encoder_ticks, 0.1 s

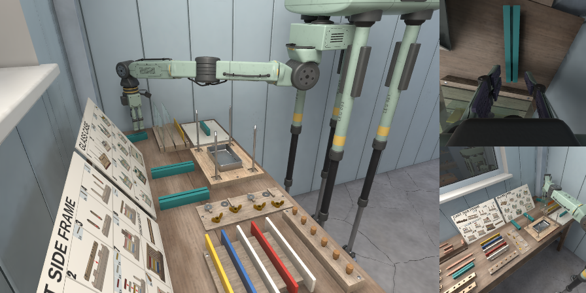R joints 8 95 103 39 -104 -86 -59, 850 -321 798, 0 0 -100, 22 -97 0, 47. Torso joints 617. Base. Camera 885 871 1252, -31 -84 -45, -94 35 -1
2142,3133,3222,2493,870,1070,1375,47,617,0,0,2048

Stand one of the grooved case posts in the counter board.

2139,3120,3222,2495,878,1081,1375,47,617,0,0,2048
